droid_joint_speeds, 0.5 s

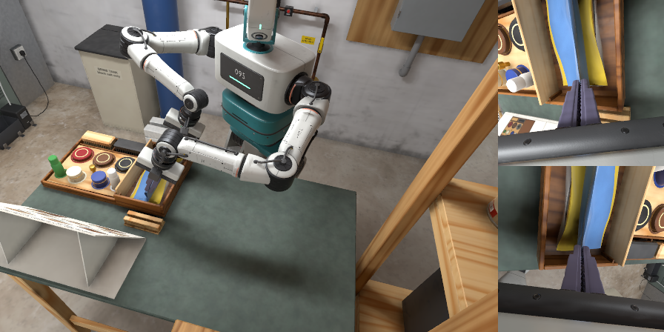R joints 103 15 -105 115 -93 95 67, 383 -95 74, 22 -32 -92, 49 -78 39, 3. L joints 81 24 -80 86 83 -72 -88, 545 2 75, 17 -36 -91, -48 78 -40, 2. Torso joints 344. Base. Camera 825 654 898, -52 -45 -73, -70 71 7

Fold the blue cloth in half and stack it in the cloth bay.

[-0.08, -0.14, -0.05, -0.04, -0.06, -0.01, 0.12, 0.97, -0.09, 0.12, -0.02, 0.13, -0.06, 0.08, 0.01, 0.97, 0.000, 0.000, 0.000, 0.000]
